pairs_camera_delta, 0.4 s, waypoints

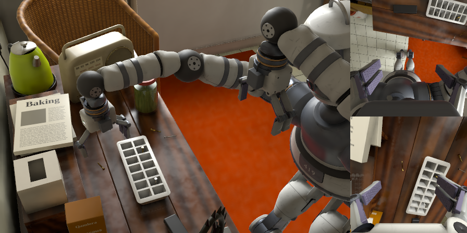R -202 81 1129, 3 69 72, 80 -44 40, 120. L 197 -5 902, -1 74 67, -52 -58 63, 120. Camera 930, 1 -74 -67

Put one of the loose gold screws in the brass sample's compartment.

R: position x=-13 y=+4 z=-11 rotation rx=-4.0 ry=-3.5 rz=+0.6 | L: position x=+0 y=+0 z=+0
